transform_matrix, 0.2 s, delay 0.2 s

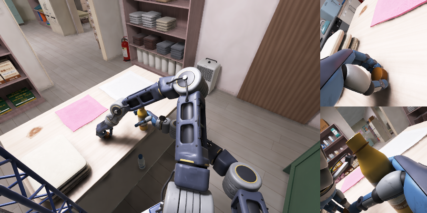R 216 602 817, -96 27 -5, 27 96 -1, 81, tips 13 -10 103, 18 89 104, 3 90 105, -11 90 102. L 55 625 744, 0 0 -100, 96 -26 0, 22, tips 14 -21 104, 20 -56 105, 5 -55 105, -8 -36 47. Camera 98 76 1396, 32 65 -69, 90 -44 0
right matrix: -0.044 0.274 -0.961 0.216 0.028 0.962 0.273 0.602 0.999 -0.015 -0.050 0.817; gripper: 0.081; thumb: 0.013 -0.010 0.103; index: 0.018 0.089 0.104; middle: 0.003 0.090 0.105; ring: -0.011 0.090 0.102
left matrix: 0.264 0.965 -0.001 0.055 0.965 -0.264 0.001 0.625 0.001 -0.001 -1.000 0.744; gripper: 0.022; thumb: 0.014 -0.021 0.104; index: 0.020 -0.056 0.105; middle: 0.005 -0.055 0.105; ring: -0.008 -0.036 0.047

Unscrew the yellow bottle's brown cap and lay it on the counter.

right matrix: -0.043 0.274 -0.961 0.216 0.028 0.962 0.273 0.602 0.999 -0.015 -0.049 0.817; thumb: 0.013 -0.010 0.104; index: 0.018 0.089 0.105
left matrix: 0.263 0.965 0.000 0.055 0.965 -0.263 0.003 0.625 0.003 -0.001 -1.000 0.739; gripper: 0.007; thumb: 0.016 -0.048 0.094; index: 0.018 -0.042 0.101; middle: 0.005 -0.042 0.100; ring: -0.008 -0.035 0.047
